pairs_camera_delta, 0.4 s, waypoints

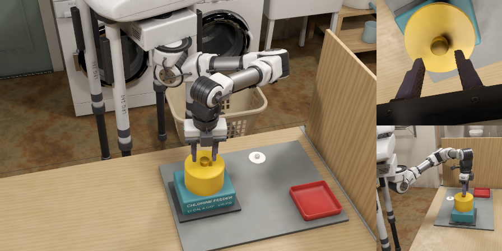R 44 86 1304, 0 76 65, 100 -4 6, 44. Base. Camera 1110, 0 -76 -65

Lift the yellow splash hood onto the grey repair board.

position x=+1 y=-3 z=+6 rotation rx=-0.1 ry=+0.0 rz=+0.0 | base forward=+0 left=-1 turn_left=+0.0
